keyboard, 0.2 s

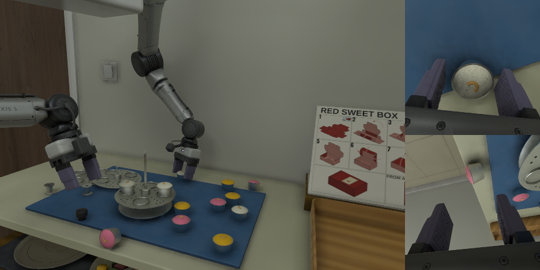R -279 267 631, 38 91 -17, 42 0 91, 58. L -62 387 1007, -20 97 -16, -63 0 77, 64. Base. Camera 426, 1 23 97, 100 -4 0

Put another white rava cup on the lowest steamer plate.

L> x18
